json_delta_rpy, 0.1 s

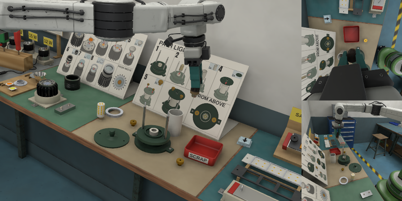R 759 -487 1113, 3 -21 -98, -99 -13 0, 26. Camera -275 -771 1552, 83 35 -44, 43 -90 10

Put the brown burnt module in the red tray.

{"arm": {"position": {"x": 3.0, "y": -10.8, "z": -20.0}, "rotation": {"roll": -0.1, "pitch": 0.2, "yaw": -0.7}, "grip": 0.00}}
